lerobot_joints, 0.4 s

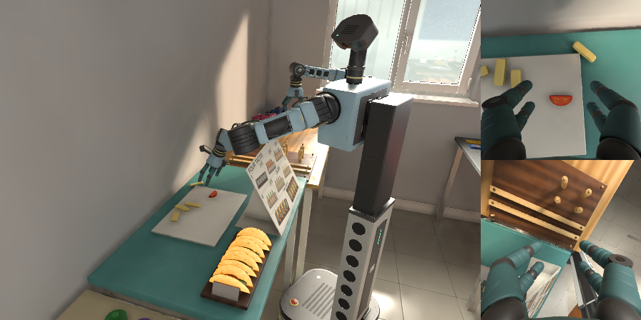R joints 91 52 -81 108 -86 99 8, 454 -199 1147, 0 0 -100, -67 -74 0, 53, tips 19 -35 131, 19 35 131, -19 35 131, -19 -35 131. L joints 58 68 -81 103 -129 61 -24, 509 359 943, 36 14 -92, 35 -94 0, 83, tips 19 50 131, 19 -50 131, -19 -50 131, -19 50 131. Torso joints 824. Base. Camera -494 1212 1629, 62 -66 -42, -72 -69 1
{"right_j1.pos": 90.8, "right_j2.pos": 52.0, "right_j3.pos": -80.9, "right_j4.pos": 107.9, "right_j5.pos": -86.4, "right_j6.pos": 98.8, "right_j7.pos": 8.3, "right_grip.pos": 48, "right_thumb_x.pos": 18.6, "right_thumb_y.pos": -35.0, "right_thumb_z.pos": 131.0, "right_index_x.pos": 18.6, "right_index_y.pos": 34.7, "right_index_z.pos": 131.1, "right_middle_x.pos": -18.6, "right_middle_y.pos": 34.6, "right_middle_z.pos": 131.0, "right_ring_x.pos": -18.6, "right_ring_y.pos": -35.1, "right_ring_z.pos": 131.2, "left_j1.pos": 58.0, "left_j2.pos": 68.1, "left_j3.pos": -81.5, "left_j4.pos": 103.4, "left_j5.pos": -128.8, "left_j6.pos": 61.4, "left_j7.pos": -23.6, "left_grip.pos": 74, "left_thumb_x.pos": 18.6, "left_thumb_y.pos": 49.8, "left_thumb_z.pos": 131.2, "left_index_x.pos": 18.6, "left_index_y.pos": -49.5, "left_index_z.pos": 131.3, "left_middle_x.pos": -18.6, "left_middle_y.pos": -49.7, "left_middle_z.pos": 130.8, "left_ring_x.pos": -18.6, "left_ring_y.pos": 49.7, "left_ring_z.pos": 130.9, "t1.pos": 823.6, "forward.pos": 0.0, "left.pos": 0.0, "turn_left.pos": 0.0}

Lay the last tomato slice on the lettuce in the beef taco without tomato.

{"right_j1.pos": 90.8, "right_j2.pos": 51.9, "right_j3.pos": -80.9, "right_j4.pos": 107.9, "right_j5.pos": -86.4, "right_j6.pos": 98.8, "right_j7.pos": 8.3, "right_grip.pos": 48, "right_thumb_x.pos": 18.6, "right_thumb_y.pos": -35.3, "right_thumb_z.pos": 131.0, "right_index_x.pos": 18.6, "right_index_y.pos": 34.6, "right_index_z.pos": 131.1, "right_middle_x.pos": -18.6, "right_middle_y.pos": 34.5, "right_middle_z.pos": 131.1, "right_ring_x.pos": -18.6, "right_ring_y.pos": -35.4, "right_ring_z.pos": 131.2, "left_j1.pos": 54.0, "left_j2.pos": 64.1, "left_j3.pos": -83.3, "left_j4.pos": 97.2, "left_j5.pos": -132.7, "left_j6.pos": 55.8, "left_j7.pos": -22.4, "left_grip.pos": 59, "left_thumb_x.pos": 18.6, "left_thumb_y.pos": 39.8, "left_thumb_z.pos": 131.2, "left_index_x.pos": 18.6, "left_index_y.pos": -38.8, "left_index_z.pos": 131.3, "left_middle_x.pos": -18.6, "left_middle_y.pos": -37.8, "left_middle_z.pos": 130.8, "left_ring_x.pos": -18.6, "left_ring_y.pos": 37.5, "left_ring_z.pos": 130.9, "t1.pos": 823.6, "forward.pos": -0.1, "left.pos": 0.2, "turn_left.pos": 0.0}
